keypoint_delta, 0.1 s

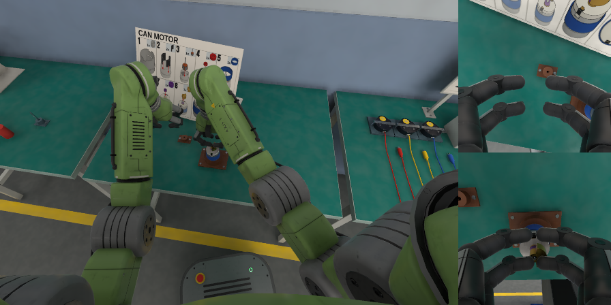R -54 604 417, -1 100 0, 99 1 -16, 4, tips 18 -10 131, 18 10 130, -18 10 127, -18 -9 127. L -209 545 461, 0 93 36, 100 0 2, 22, tips 19 19 130, 18 -19 130, -18 -19 130, -18 19 130. Base. Camera 687, 0 85 53, 100 0 0

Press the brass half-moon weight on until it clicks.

R501525497504501500504500500t500500500i500500499m500503506r500496507 L500500501495501500504500500t500500500i500500500m500501500r500500500 B500500500
